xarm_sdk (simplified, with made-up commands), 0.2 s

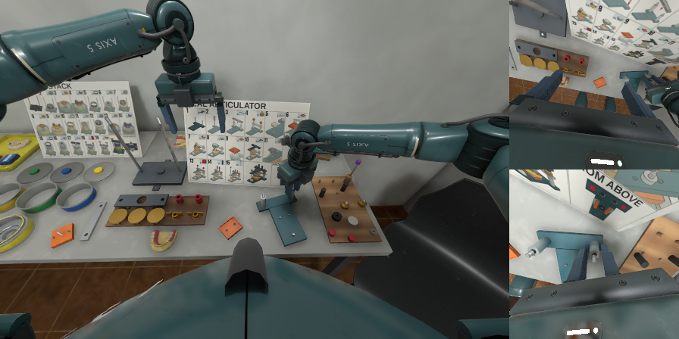R 466 -134 59, 0 0 -100, 55 -84 0, 27. L 505 126 270, 0 0 -100, 0 -100 0, 109. Base. Head -2 47. Camera 109 -2 533, 69 -2 -73, -3 -100 0
right.set_servo_cartesian([465.6, -134.4, 59.1, -180.0, -0.3, 33.3])
right.set_gripper_position(206)
left.set_servo_cartesian([504.7, 125.8, 270.0, 180.0, 0.0, 0.1])
left.set_gripper_position(843)
base.move(0.0, 0.0, 0.0)
head.move(-1.7, 46.7)

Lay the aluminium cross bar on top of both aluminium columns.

right.set_servo_cartesian([464.5, -136.9, 80.9, -180.0, -0.3, 33.1])
left.set_servo_cartesian([504.7, 125.9, 278.1, 180.0, 0.0, 1.1])
left.set_gripper_position(555)
